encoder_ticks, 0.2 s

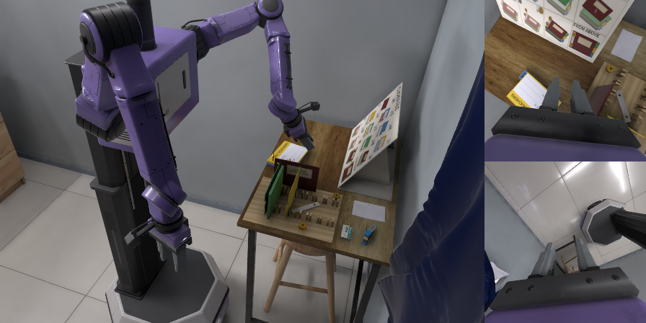R joints 158 14 -28 140 -1 -17 -91, 298 -380 201, 0 0 -100, -94 35 0, 40. L joints 116 47 33 121 28 74 87, 492 292 154, 46 32 -83, 35 -92 -16, 24. Torso joints 813. Base. Camera 659 -935 992, -26 75 -61, 94 33 1
3846,2203,1733,3639,2041,1855,1011,40,3367,2578,2419,3428,2364,2887,3034,24,813,0,0,2048

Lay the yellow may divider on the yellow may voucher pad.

3845,2204,1732,3639,2041,1855,1011,40,3304,2557,2539,3369,2488,2935,3162,24,813,0,0,2048
